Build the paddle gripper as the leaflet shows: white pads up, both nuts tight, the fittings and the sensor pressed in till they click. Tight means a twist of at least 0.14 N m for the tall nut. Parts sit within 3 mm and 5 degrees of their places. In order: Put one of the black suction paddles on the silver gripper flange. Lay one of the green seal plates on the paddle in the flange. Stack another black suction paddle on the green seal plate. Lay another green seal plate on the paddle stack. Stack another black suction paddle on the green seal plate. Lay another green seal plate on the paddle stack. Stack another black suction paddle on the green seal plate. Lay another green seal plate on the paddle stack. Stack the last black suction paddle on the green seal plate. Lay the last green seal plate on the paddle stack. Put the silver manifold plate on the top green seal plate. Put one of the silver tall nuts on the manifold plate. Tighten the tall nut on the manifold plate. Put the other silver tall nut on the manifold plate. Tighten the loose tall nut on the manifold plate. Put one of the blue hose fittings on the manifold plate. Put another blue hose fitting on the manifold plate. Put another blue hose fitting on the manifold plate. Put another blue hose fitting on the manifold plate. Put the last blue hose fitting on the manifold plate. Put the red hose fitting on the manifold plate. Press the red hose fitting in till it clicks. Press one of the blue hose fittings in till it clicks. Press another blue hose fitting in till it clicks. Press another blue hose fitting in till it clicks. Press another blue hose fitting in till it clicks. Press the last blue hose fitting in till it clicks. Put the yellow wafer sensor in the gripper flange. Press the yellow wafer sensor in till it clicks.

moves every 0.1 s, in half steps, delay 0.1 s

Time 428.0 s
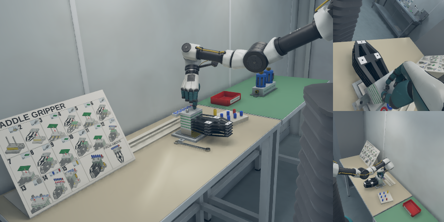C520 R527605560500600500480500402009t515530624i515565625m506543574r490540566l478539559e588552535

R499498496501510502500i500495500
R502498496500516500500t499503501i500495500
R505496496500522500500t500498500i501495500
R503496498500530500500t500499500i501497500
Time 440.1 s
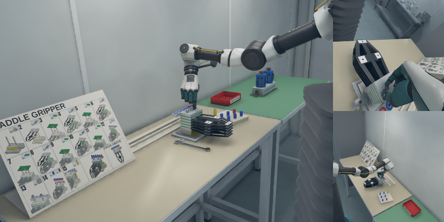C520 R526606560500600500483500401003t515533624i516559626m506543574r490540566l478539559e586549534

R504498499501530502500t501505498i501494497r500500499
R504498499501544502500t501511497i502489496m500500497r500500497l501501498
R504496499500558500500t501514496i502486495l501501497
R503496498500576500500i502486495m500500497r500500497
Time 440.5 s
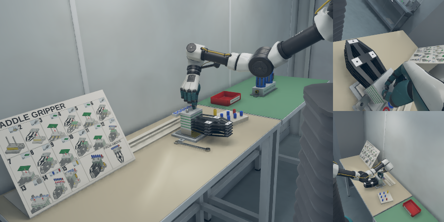C520 R526606560500600500461500408001t515534624i516557625m506544572r490540564l479539558e594557536

R503498498500596500500t502512496m500500497r500500497l501500498
R503498498500608500500m500500497r500500497l500500498
R503498498500612500500m500500497r500500497l500500498
R503498498501612502500t503512496m500500497r500500497l500500498
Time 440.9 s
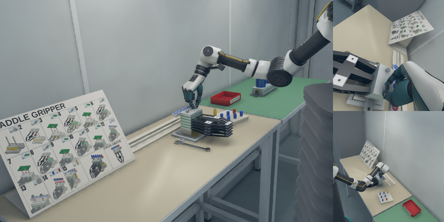C520 R526606560501600500414501449001t514535624i516557625m506544569r490540561l479540555e613568539

R504498495501614502500
R504498495501616502500m500500497r500501498l500501498
R502498496500618500500
R502498496502622499500m500500497r500501498l500501498
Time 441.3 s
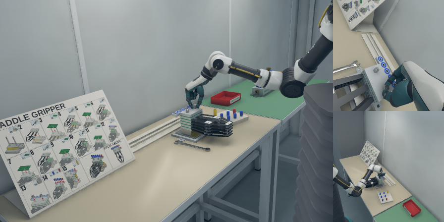C520 R526606560500600499402500522001t514535624i516557625m506544566r490540558l479540553e622578531

R502498496502626499500
R501498494502628499500
R501498494502628499500m500501499r499501499l500501499
R501498494502628499500
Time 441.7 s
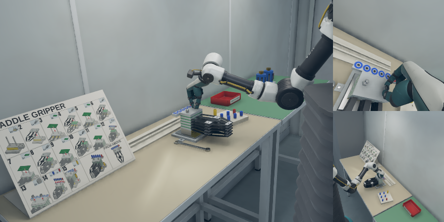C520 R527606560500600499451501587001t514534624i516557625m506544563r491541557l478541551e612584513

R501498494500630497500
R501498494500626497500t504513496r500502500
R501496494502590499500
R501496494502544499500
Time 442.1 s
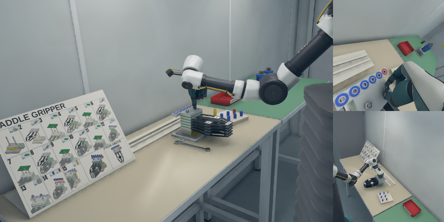C520 R527606560500600500531501595002t513534624i516557625m507545563r490543556l478542551e593576505

hold
hold
R499496496500488500500t504511497i502489496
R499496496500474500500t502505499i501495499
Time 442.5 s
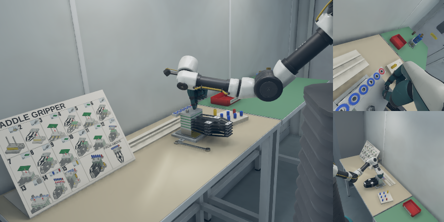C520 R527606560500600500540500591002t514534624i516557625m507545563r490543556l478542551e589572505

R499496496500460500500t500499500i500501500
R499498496500450500500t499497500i500502500
R499498498498422501500t499495500i500504499
R502498499498392501500
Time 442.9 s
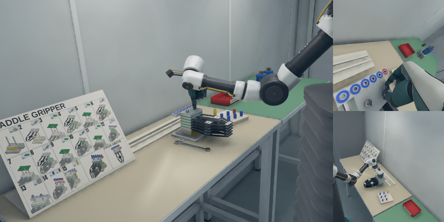C520 R526606560501600500513500599005t514533624i516560626m507545563r490543556l478542551e594576504

R503498498498374501500t500498500
R503498498500370500500i499501500
R503496498500374500500
R502496499500376503500
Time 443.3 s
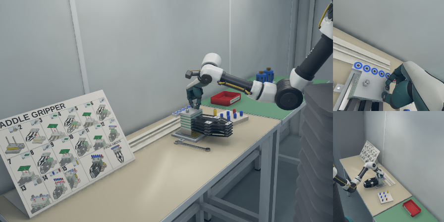C520 R527606560501600500437501577009t514530624i515562625m507545563r490543556l478542551e610584512

R502496496498378501500
R502496496498378501500i500502500m500500501r500499501l500500501
R500496497498382501500
R500496497497388502500m500500502l500499501
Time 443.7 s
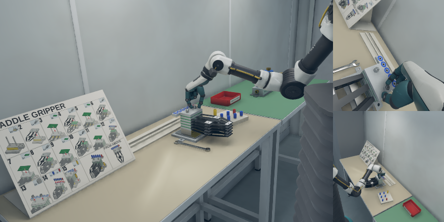C520 R527606560501600501400501506009t514530624i515563625m507545563r490543557l478542551e622579530

R500496497496392501500
R500496497497392500500
R500496500497392500500i500500501
R500496497498402501500
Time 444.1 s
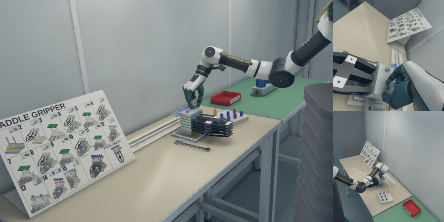C520 R527606560501600501422501438010t514530624i515565625m507545565r490542557l478541552e615569539

R502496496498416501500
R502496496500426500500
R503496498502434499500
R504496495502456499500i500499500
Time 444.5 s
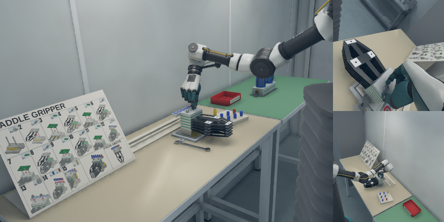C520 R526606560500600500467500406010t514530624i515565626m507545565r490542557l478541552e596558537

hold
R506496498500496500500i499499499
hold
R503496498
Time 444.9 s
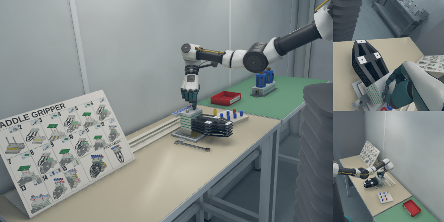C520 R527606560500600500481500402010t514530624i515564625m507545565r490542557l478541552e588552535

Rm500499503r500500502l501499502
R499496496502502499500t501504500i500496500m500499510r500498509l501498508
R499496496502506499500i500497500
R499498496500510500500i500496500
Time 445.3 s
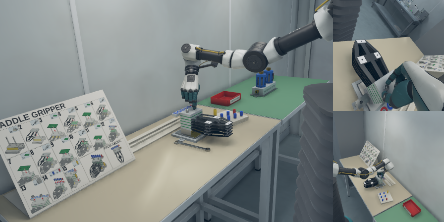C520 R526606560501600500480500402006t514531624i515562625m507543571r490541563l479539557e588551535

R502498496501516502500t501503500i501496500
R503498498501522502500t500498500
R505498496500530500500i500496500
R504498499500540500500t501502500i500499500
